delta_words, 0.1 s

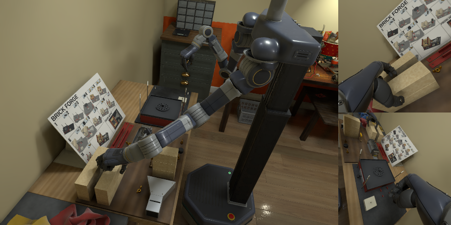R 150 578 1246, 0 100 0, -88 0 -47, 0, tips 15 53 120, 24 48 124, 5 39 118, -10 43 56, -22 42 51. L -170 719 580, -20 98 4, 96 21 -19, 63, tips 15 -8 125, 24 -86 126, 6 -86 125, -10 -40 66, -22 -39 60. Base. Camera 832, 5 59 80, 100 -8 0

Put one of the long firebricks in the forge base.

R right 0t506528480i493479489m499492494r500500500l500500500 L left 1 down 13 tipaway 0 close 1t500500500i500500500m500501501r500500500l500500500 B500500500
